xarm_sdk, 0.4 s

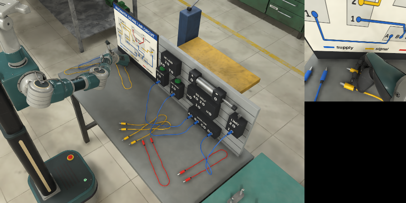R 693 208 -4, 17 45 -88, 93 -36 0, 0, tips 19 35 106, 19 56 107, 7 45 63, -10 43 56, -22 42 51. Base. Camera -73 -1115 1277, 41 53 -74, 79 -61 0
arm.set_servo_cartesian([692.6, 207.8, -3.5, -179.8, -28.6, 68.6])
arm.set_gripper_position(2)
arm.move_thumb(18.5, 35.4, 105.6)
arm.move_index(18.6, 56.2, 107.5)
arm.move_middle(6.6, 45.0, 63.4)
arm.move_ring(-10.0, 42.9, 56.4)
arm.move_little(-22.2, 42.0, 51.2)
base.move(0.0, 0.0, 0.0)

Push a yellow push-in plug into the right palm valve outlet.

arm.set_servo_cartesian([682.2, 174.3, 33.7, -178.1, -28.1, 61.4])
arm.set_gripper_position(0)
arm.move_thumb(19.7, 53.8, 95.1)
arm.move_index(22.9, 38.4, 95.1)
arm.move_middle(6.6, 45.0, 62.4)
arm.move_ring(-10.1, 43.2, 56.2)
arm.move_little(-21.4, 41.5, 50.8)
